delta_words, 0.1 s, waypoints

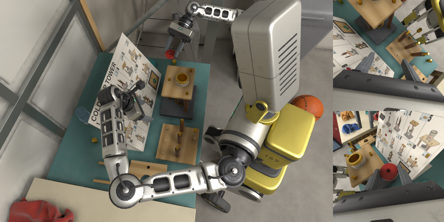R -13 744 690, -49 55 -68, -82 -1 58, 49. L -117 744 382, 42 88 20, 42 0 -91, 76. Base. Camera 971, -4 89 45, 100 5 0

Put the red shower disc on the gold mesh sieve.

R right 13 up 14 near 25 ccw 6 close 10 L right 0 B499500500
